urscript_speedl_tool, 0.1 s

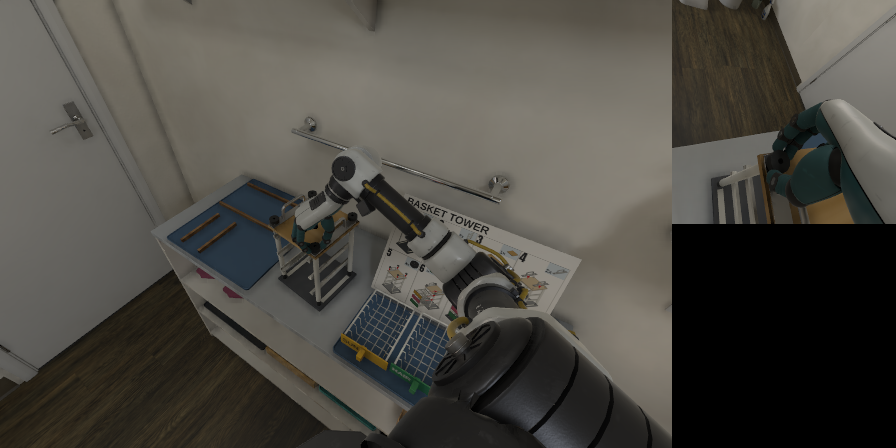R -49 532 494, 0 100 0, -97 0 -23, 18, tips 15 31 124, 23 64 125, 7 63 125, -10 41 60, -21 40 54. Base. Head -43 43. Camera 786, 0 68 73, 100 0 0

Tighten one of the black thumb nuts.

speedl(in_tool([0.013, -0.001, -0.001, 0.01, 0.02, 1.72]), a=5)
rq_move(247)
set_thumb([0.000, 0.000, 0.000])
set_index([0.000, 0.000, 0.000])
set_middle([0.000, 0.000, 0.000])
set_ring([0.000, 0.012, -0.010])
set_little([0.000, 0.008, -0.014])
set_base([0.000, 0.000, 0.00])
set_head([0.00, 0.00])
